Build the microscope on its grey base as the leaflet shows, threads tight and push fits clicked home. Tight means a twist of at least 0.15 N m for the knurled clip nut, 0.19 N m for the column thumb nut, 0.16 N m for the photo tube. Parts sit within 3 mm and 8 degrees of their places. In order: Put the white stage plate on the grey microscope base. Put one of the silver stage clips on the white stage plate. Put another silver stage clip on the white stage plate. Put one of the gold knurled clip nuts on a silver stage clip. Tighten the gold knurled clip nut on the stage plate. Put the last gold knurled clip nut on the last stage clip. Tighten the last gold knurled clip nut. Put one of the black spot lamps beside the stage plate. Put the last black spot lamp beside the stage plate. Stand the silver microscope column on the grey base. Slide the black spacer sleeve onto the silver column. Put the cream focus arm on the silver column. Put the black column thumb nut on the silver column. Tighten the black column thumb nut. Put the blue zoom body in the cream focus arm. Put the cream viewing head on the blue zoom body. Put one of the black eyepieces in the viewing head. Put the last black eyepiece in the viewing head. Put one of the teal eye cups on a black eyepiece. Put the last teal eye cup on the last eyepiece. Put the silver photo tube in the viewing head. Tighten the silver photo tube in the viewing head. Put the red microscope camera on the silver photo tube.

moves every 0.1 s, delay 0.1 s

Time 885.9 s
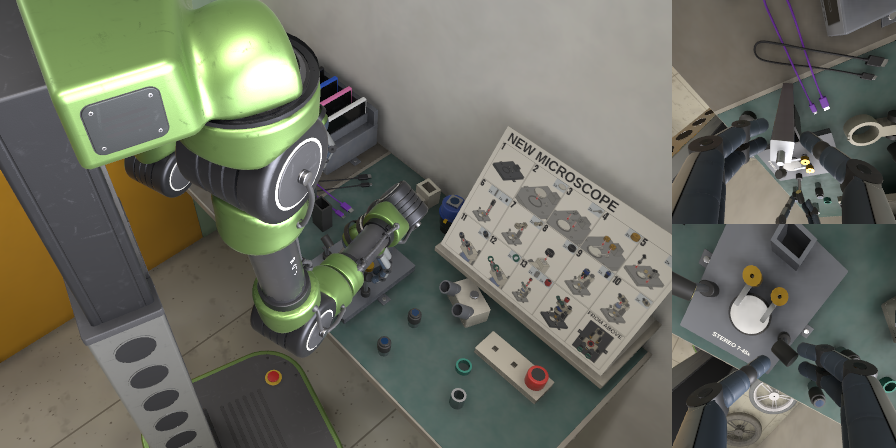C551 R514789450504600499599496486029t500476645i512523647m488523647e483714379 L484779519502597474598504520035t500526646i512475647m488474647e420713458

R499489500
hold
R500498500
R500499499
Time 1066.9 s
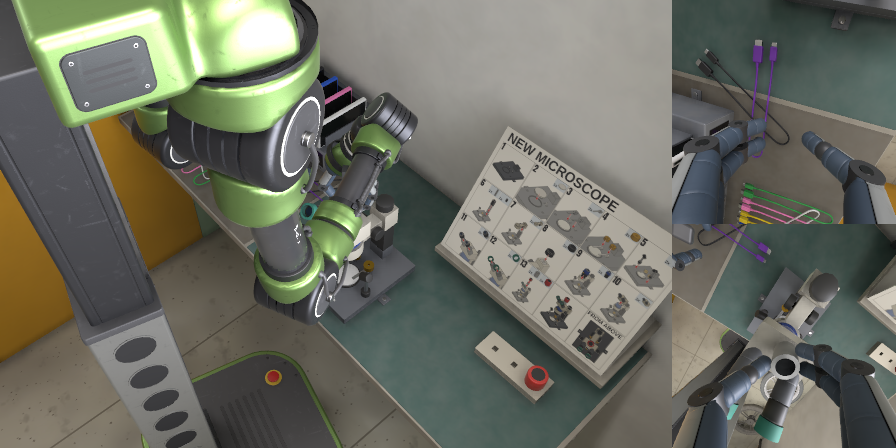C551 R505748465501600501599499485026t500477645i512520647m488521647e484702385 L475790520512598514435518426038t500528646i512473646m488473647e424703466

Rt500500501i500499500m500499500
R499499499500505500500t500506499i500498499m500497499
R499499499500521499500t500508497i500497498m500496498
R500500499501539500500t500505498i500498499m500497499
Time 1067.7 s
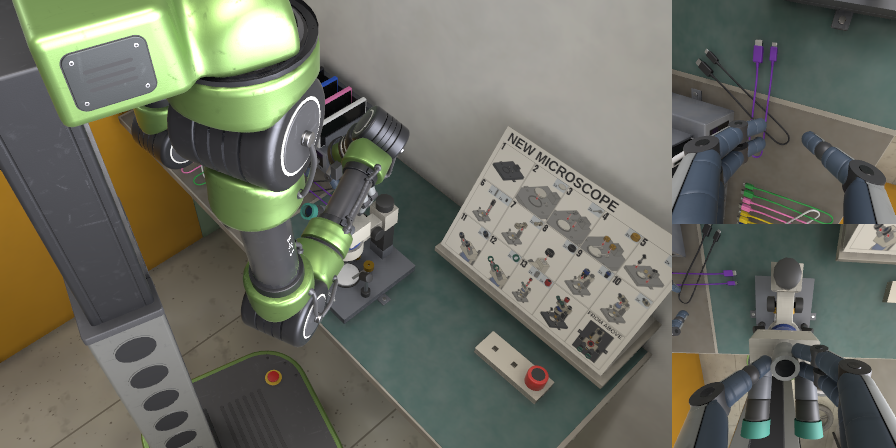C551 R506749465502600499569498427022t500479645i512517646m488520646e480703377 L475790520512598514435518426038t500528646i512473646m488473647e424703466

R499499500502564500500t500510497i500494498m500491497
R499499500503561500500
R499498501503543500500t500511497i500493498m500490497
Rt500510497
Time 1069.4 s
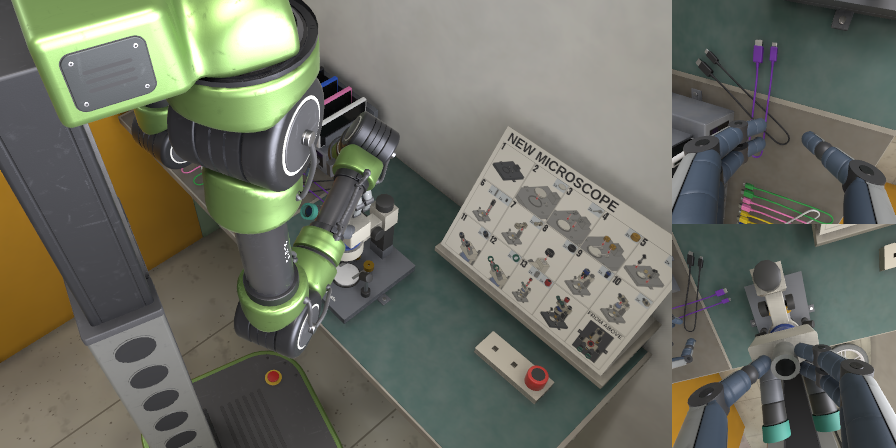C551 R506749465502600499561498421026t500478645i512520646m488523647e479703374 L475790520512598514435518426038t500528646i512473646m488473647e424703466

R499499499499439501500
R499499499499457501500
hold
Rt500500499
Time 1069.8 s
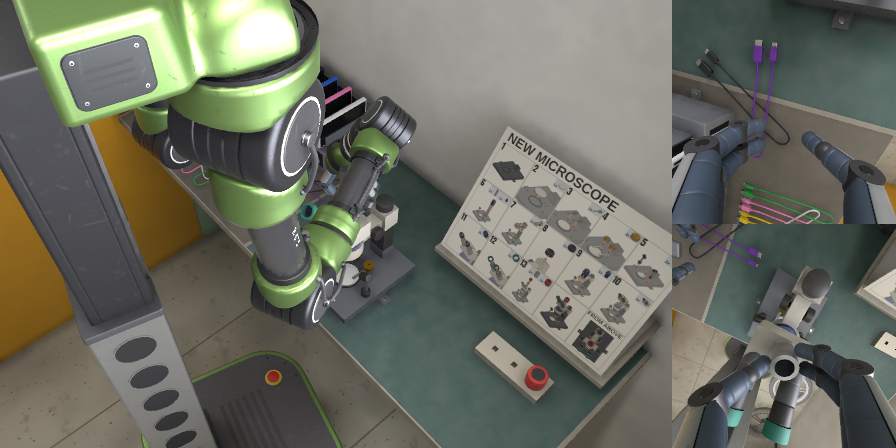C551 R505749465502600501598498482026t500478645i512520646m488522647e484702384 L475790520512598514435518426038t500528646i512473646m488473647e424703466

hold
hold
hold
Rt500502501i500497500m500494500
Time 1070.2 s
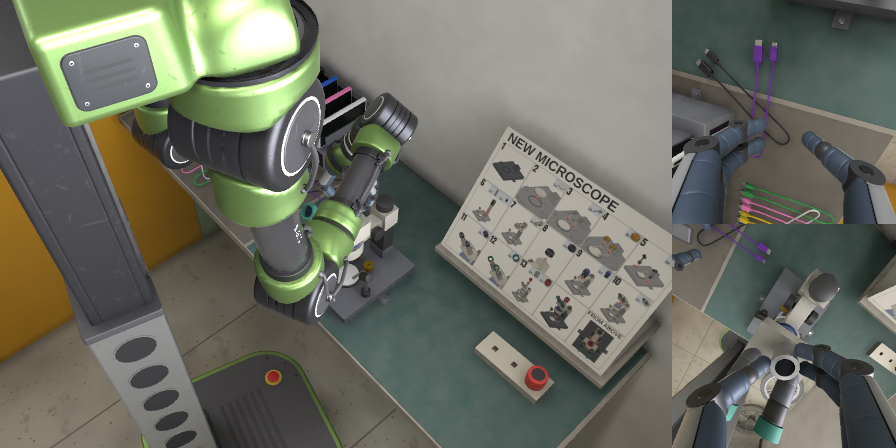C551 R505748465501600500599499485026t500477644i512520646m488522647e484702385 L475790520512598514435518426038t500528646i512473646m488473647e424703466

R500499499500502500500
Rt500499501
R499499499500505500500t500502499i500498499m500497498
R499500499500520500500t500508497i500495498m500494497
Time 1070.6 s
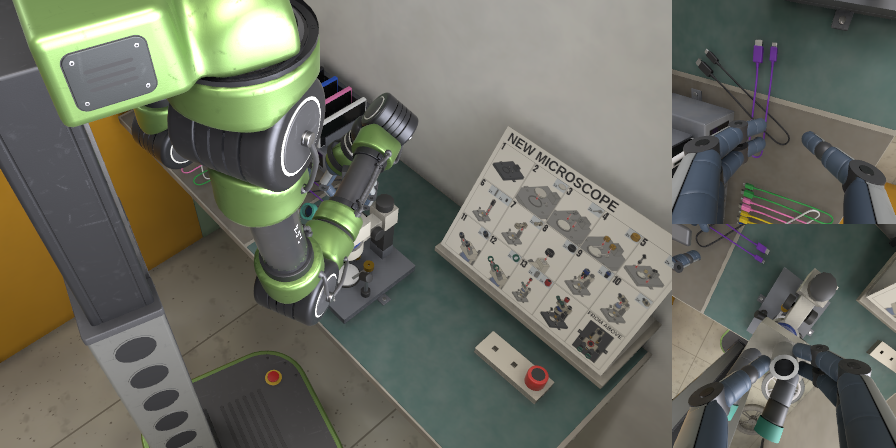C551 R506748465501600500599499483024t500477645i512518647m488520647e484702385 L475790520512598514435518426038t500528646i512473646m488473647e424703466

R499500499501539500500t500512495i500492497m500491496
R500499499501554500500t500511496
R500499499502561500500i500492498m500490497
R500499500502563500500
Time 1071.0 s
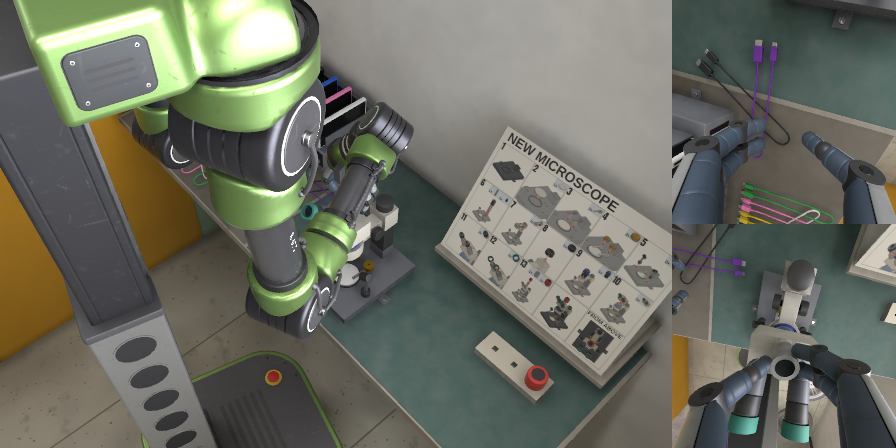C551 R506749465502600499581498441021t500480644i512516646m488519646e482703379 L475790520512598514435518426038t500528646i512473646m488473647e424703466

R499499500502564500500
R499499500502564500500
R499499500503561500500
R499498501503543500500
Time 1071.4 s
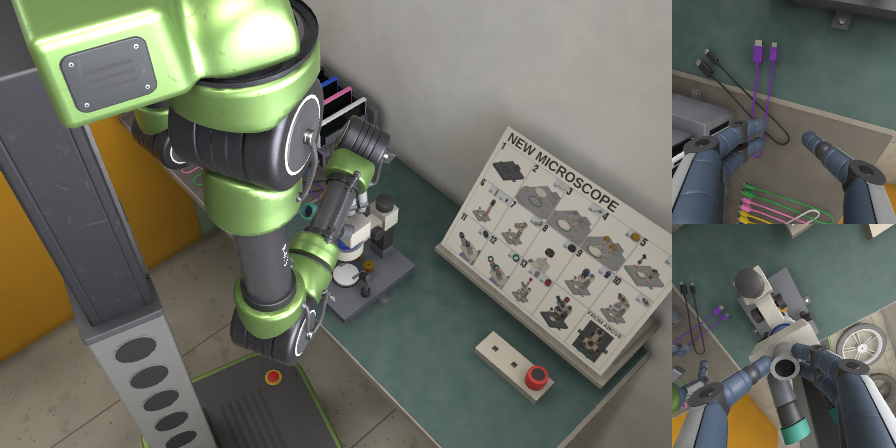C551 R506749465501600499519499402021t500480644i512516646m488519646e477703370 L475790520512598514435518426038t500528646i512473646m488473647e424703466

hold
R499498501501508499500
hold
hold
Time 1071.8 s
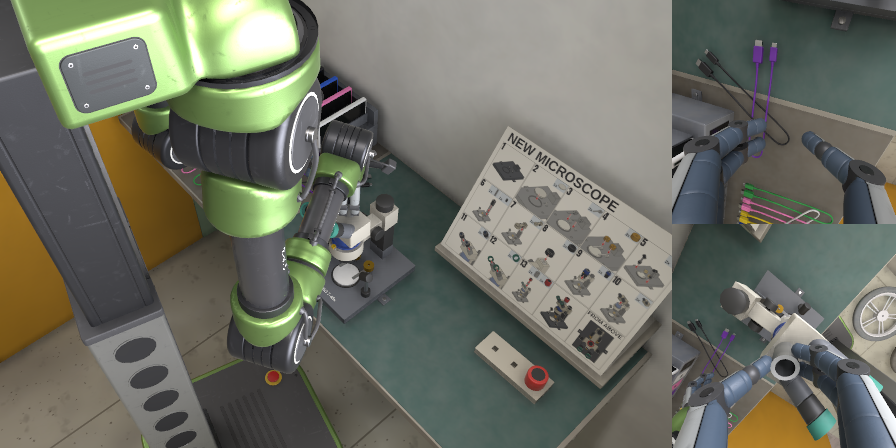C551 R506749465502600500490501401021t500480644i512516646m488519646e476703366 L475790520512598514435518426038t500528646i512473646m488473647e424703466

hold
R499499500500498500500t500505499i500496499m500495499
R499499500500494500500t500499500i500499500m500499500
R499499500499478500500t500498500i500501500m500501500
R499500500499459500500i500501500m500501500
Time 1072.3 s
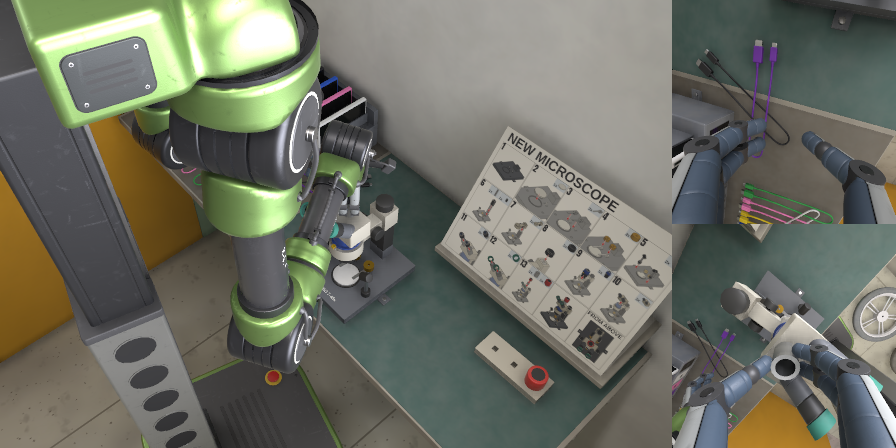C551 R506748465502600500492501400022t500480644i512517647m488520647e476703366 L475790520512598514435518426038t500528646i512473646m488473647e424703466

R499500500499445499500
R499499500499438500500
R498499500499436500500
R499499500499435501500t500501500
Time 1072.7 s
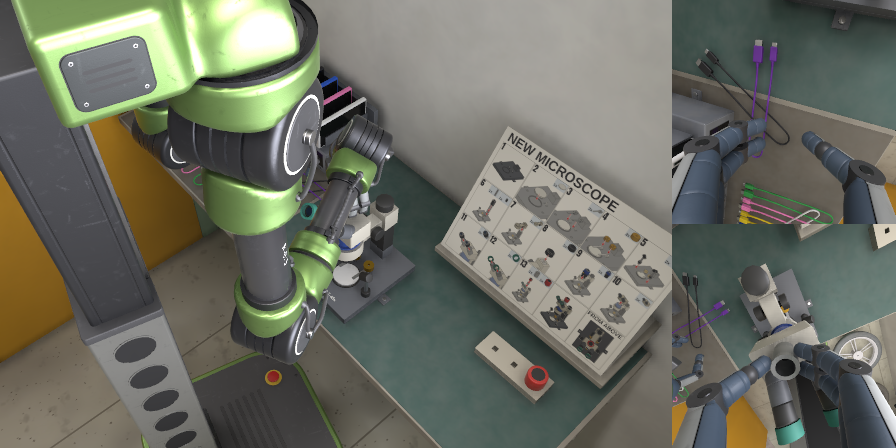C551 R506749465502600499545498411025t500478644i512519647m488521647e478703371 L475790520512598514435518426038t500528646i512473646m488473647e424703466

R499499499499435501500
R499499499499439501500
R499499499500457501500
hold
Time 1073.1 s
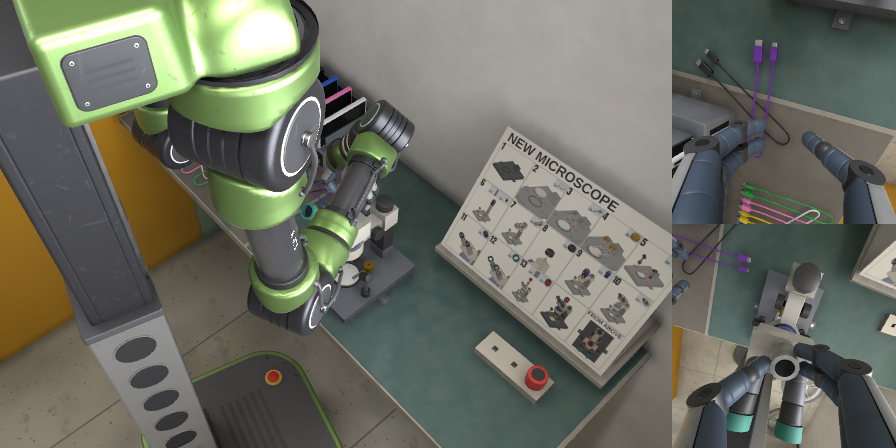C551 R506749465502600500594498466025t500478644i512519647m488521647e483702382 L475790520512598514435518426038t500528646i512473646m488473647e424703466

R499499498500492500500
hold
Rt500501499
hold
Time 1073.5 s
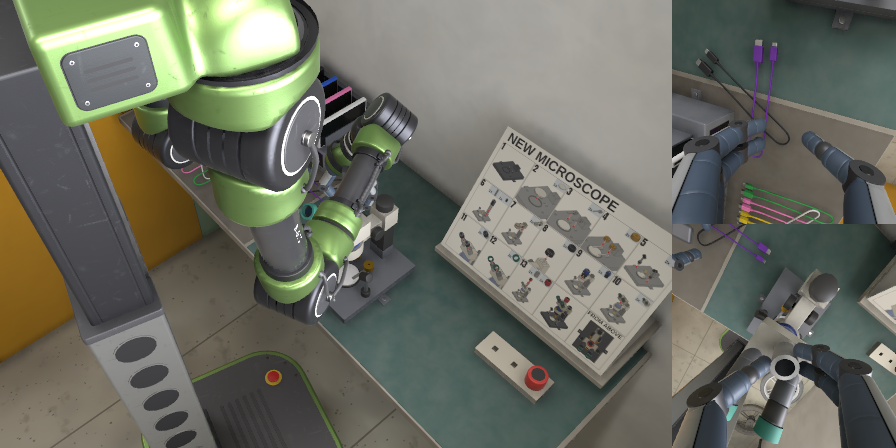C551 R505748465502600501599498485025t500478644i512519647m488521647e484702385 L475790520512598514435518426038t500528646i512473646m488473647e424703466

R500499499500501500500t500499500i500498499m500497499
R500499499500502500500t500503500i500495498m500494498
R500499499500502500500
R499500499i500497499m500497499
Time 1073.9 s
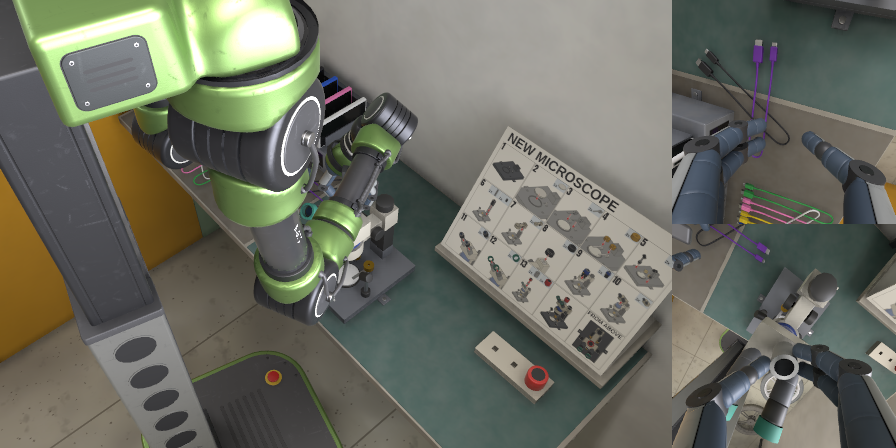C551 R506748465502600500599498484023t500478644i512517646m488519646e484702385 L475790520512598514435518426038t500528646i512473646m488473647e424703466

R499500499500512500500t500505499i500496499m500496499
R499500499501530500500t500506498m500495499
R500499499501548500500t500507498i500495499
R500499500501558500500t500507498i500494499m500494498
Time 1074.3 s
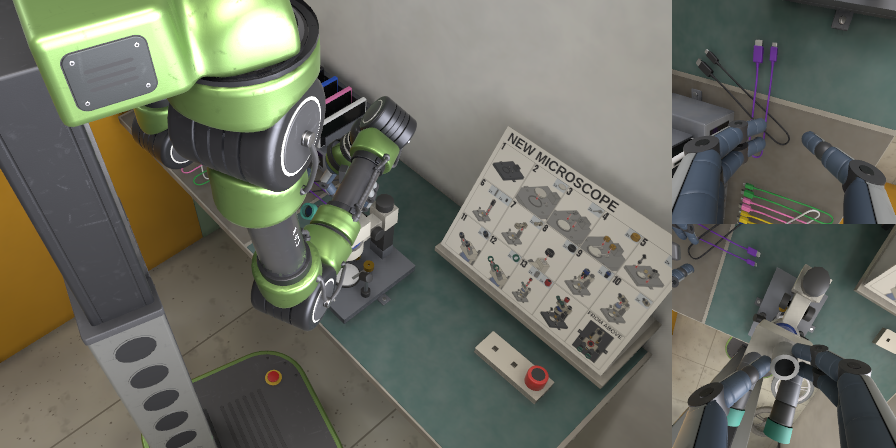C551 R506749465502600500590498457022t500479644i512517646m488519646e482702380 L475790520512598514435518426038t500528646i512473646m488473647e424703466

R500499500502562500500m500493498
R500499500502564500500t500508498i500493498
R500499500502564500500m500492498
R500499500503564500500t500509497i500492497
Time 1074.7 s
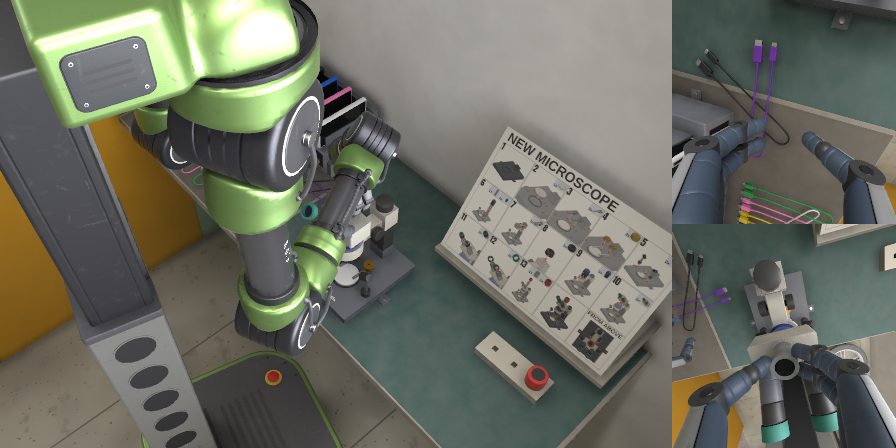C551 R506749465502600499545498411021t500479644i512516646m488519646e479703373 L475790520512598514435518426038t500528646i512473646m488473647e424703466

R499499501503552500500t500510497m500491497
R499499501503532500500
Ri500491497m500490497
Rt500510497i500490497
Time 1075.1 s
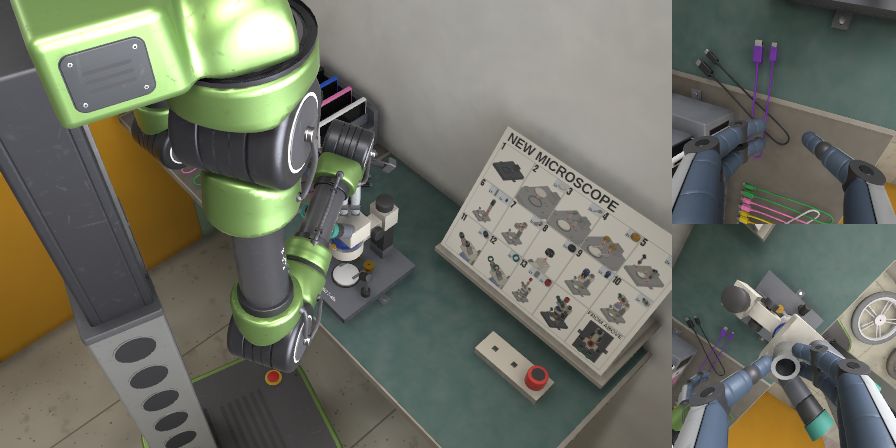C551 R506748465502600500491501400021t500480644i512517646m488519646e476703366 L475790520512598514435518426038t500528646i512473646m488473647e424703466

R499499501500501500500
hold
hold
hold
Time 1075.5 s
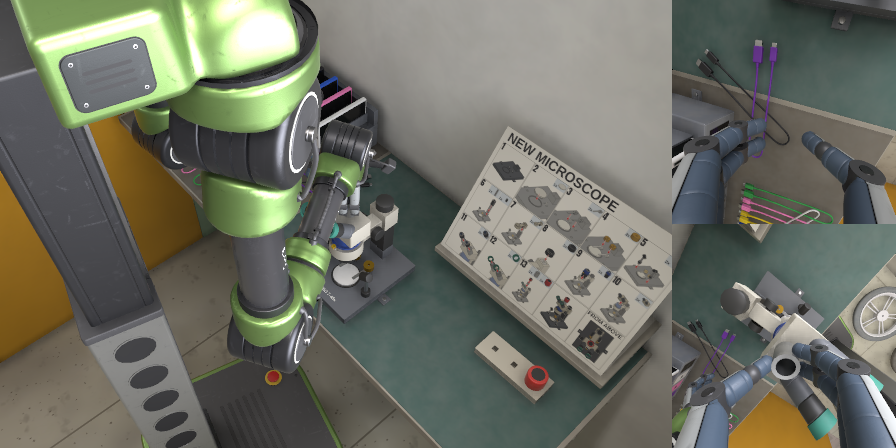C551 R506748465502600500490500401020t500481644i512517646m488519647e476703366 L475790520512598514435518426038t500528646i512473646m488473647e424703466

R499500500500499500500t500505498i500494498m500494498
R499500500500494500500t500501500i500499500m500499500
R499500500499477500500t500499500i500501500m500501500
R499500500499458500500t500497500i500502500m500502500
R499500499499443500500t500498500
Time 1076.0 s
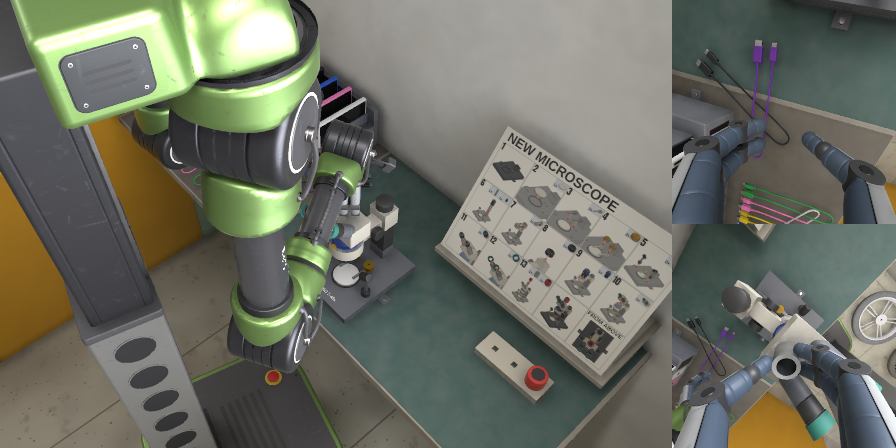C551 R506748465502600500498500400023t500480644i512519647m488521647e476703367 L475790520512598514435518426038t500528646i512473646m488473647e424703466

R498499500500437500500
R498499499499434500500
R498499500499434501500
R499499499499434501500i500503500
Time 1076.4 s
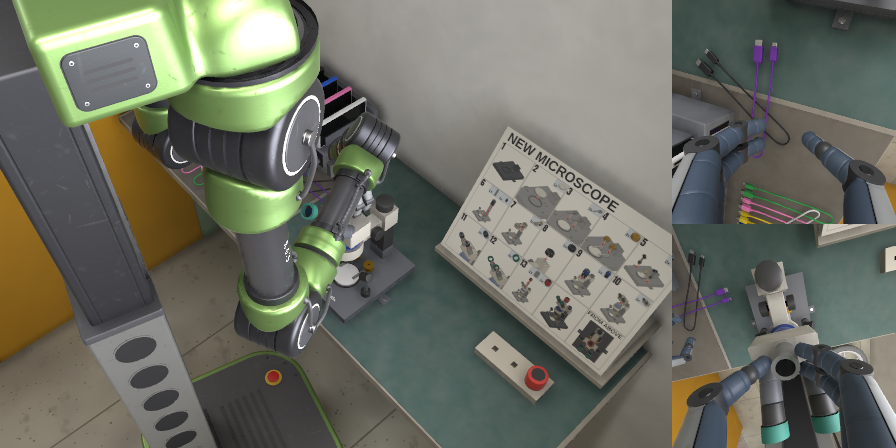C551 R506749465503600500562498422026t500478644i512520647m488522647e479703374 L475790520512598514435518426038t500528646i512473646m488473647e424703466

R499499499499438501500
R499498499500456501500i500502500
R499498499500476501500
R499499499
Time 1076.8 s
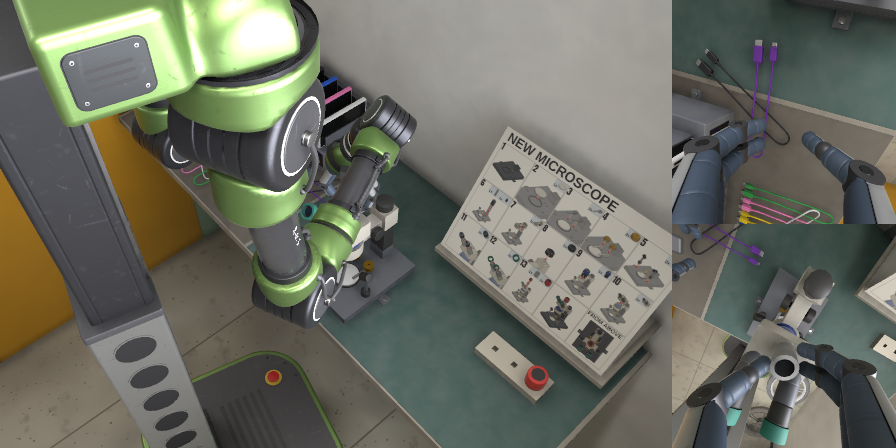C551 R505749465502600501598498482028t500477645i512522647m488522647e484702384 L475790520512598514435518426038t500528646i512473646m488473647e424703466

Rt500501500
hold
hold
R500500499500502499500t500503501i500495500m500495500
